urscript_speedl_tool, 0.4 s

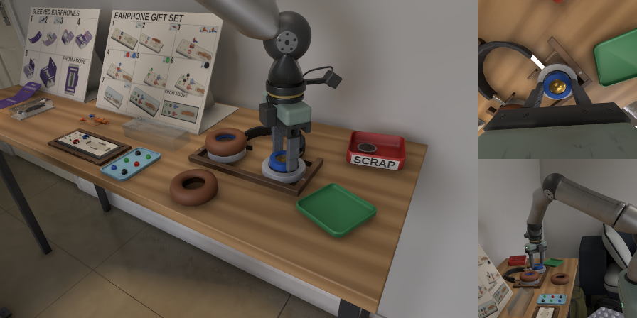R 71 333 540, 0 100 0, 30 0 -95, 54. Camera 374, -3 53 85, 100 6 0

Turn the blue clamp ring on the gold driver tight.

speedl(in_tool([-0.001, 0.001, 0.000, 0.00, 0.00, 0.00]), a=5)
rq_move(88)
